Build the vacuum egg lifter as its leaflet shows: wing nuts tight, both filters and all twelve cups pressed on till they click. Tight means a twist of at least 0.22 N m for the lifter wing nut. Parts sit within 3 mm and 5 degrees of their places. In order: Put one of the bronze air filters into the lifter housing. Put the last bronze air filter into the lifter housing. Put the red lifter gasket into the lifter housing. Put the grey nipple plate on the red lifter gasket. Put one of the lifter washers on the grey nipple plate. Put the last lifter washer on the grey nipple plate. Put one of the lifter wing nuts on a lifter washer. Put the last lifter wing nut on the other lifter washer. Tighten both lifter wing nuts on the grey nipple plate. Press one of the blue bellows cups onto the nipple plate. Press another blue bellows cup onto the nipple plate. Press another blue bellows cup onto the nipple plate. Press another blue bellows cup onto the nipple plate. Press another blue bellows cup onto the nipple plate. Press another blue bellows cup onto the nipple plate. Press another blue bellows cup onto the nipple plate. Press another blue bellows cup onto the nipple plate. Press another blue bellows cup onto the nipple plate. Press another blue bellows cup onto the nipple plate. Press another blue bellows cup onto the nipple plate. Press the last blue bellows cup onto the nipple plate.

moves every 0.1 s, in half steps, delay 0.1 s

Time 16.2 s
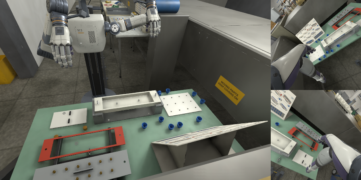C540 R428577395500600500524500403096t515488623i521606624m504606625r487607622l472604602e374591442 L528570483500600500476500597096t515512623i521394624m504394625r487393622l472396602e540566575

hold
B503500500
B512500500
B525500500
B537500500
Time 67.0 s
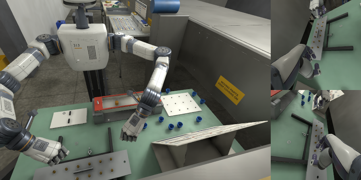C540 R426648309500600500600500493012t518527607i518564608m506543574r490540566l479539559e354603373 L500644333500600500565500576007t518470605i518439606m506456573r490460565l478461559e542587426

R488544466t500501500i500499500m499500500r501500500l500500501 L442514393498474499500
R495534489i499503501m500500501r500500501l500500501 L445520398498474499500
R500516500 L453532413498478499500
L466542434500484500500
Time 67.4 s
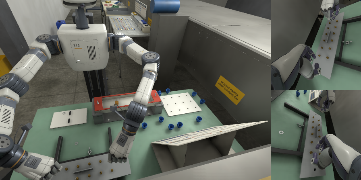C540 R423655300500600500599500489006t518531605i518561607m506543573r490540565l479539559e362604372 L490647314500600500553500585009t517470606i518436608m506456574r490460566l479461560e523588410

L483544465
L495538489498496499500
hold
hold
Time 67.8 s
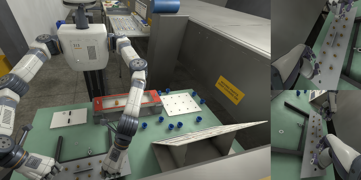C540 R422656300500600500599500489010t518529606i518564608m506543574r490540566l479539560e362605372 L484656303500600500545500590009t517471606i518436608m506456574r490460566l479461560e510595403

L502500500
hold
hold
R502510500 L500508500
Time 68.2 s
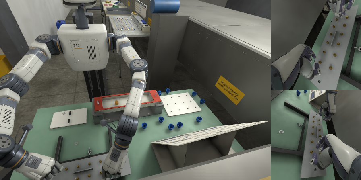C540 R423656300500600500599500489010t518529606i518564608m506543574r490540566l479539560e362605372 L484656303500600500544500590009t517471606i518436608m506456574r490460566l479461560e511595404

R502518501502500500500 L500518500502500501500
R500528502 L500526498
R500530500 L500528498
R500528500e506504501 L500526498
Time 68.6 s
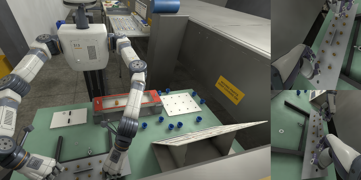C540 R423658300500600500599500489010t518529606i518564608m506543574r490540566l479539560e363606372 L484658303500600500544500590009t517471606i518436608m506456574r490460566l479461560e509597403

R502520500 L500522500
R500510500
R500506500 L500504500
L500500500
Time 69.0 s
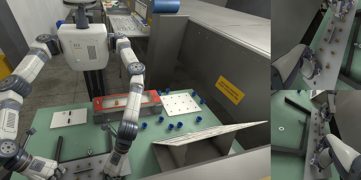C540 R423663300500600501599500489010t518529606i518564608m506543574r490540566l479539560e365607372 L484664303500600501544500590009t517471606i518436608m506456574r490460566l479461560e507599403

Rt500505500i501495500 Lt500495500i501505500
hold
Ri501495500 Li501505500
Rt500502500i500495500 Lt500498500i500505500
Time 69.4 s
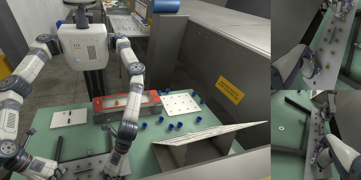C540 R423664300500600500599500489005t518532606i518561608m506543574r490540566l479539560e365607372 L484664303500600501544500590004t517467606i518439608m506456574r490460566l479461560e507599403

Ri500495500 Li500505500
Rt500502500i500495500 Lt500504500i500505500
Rt500500499i500499499 Lt500501499i500501499
Rt501503498i501496497m500500498r500500498l500500498 Lt501497498i501504497m500500499r500500499l500500499
Rt501507496i502493495m500500497r500500497l501500497 Lt501492497i502506496m500500497r500500497l500500497
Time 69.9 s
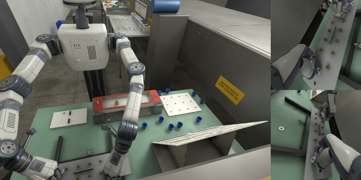C540 R423663300500600500599500489001t518534607i518556608m506543574r490540566l479539560e365607372 L484663303500600501544500590002t517468606i519444609m506456574r490460566l479461560e507599403

Rt501508496i502492495m500500497r500500497 Lt501491496i502508495
Rt500509496i501491496m500500497r500500497l501501497 Lm500500497r500500497l501500497
Rm500500497r500500497 Lt501491496i501509495m500500497r500500497
Rm500500497r500500497l500500498 Lm500500497l501499498
